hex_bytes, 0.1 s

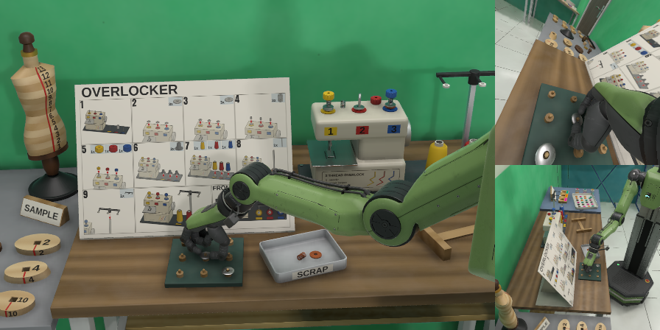R -110 841 1130, 0 100 0, -89 0 45, 10, tips 17 29 106, 18 63 107, 7 44 73, -10 40 65. Base. Camera 856, -1 48 87, 100 3 0

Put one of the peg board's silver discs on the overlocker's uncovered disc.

800800800800800800FFF80181480680D7F88078008017F38008017F3800800800
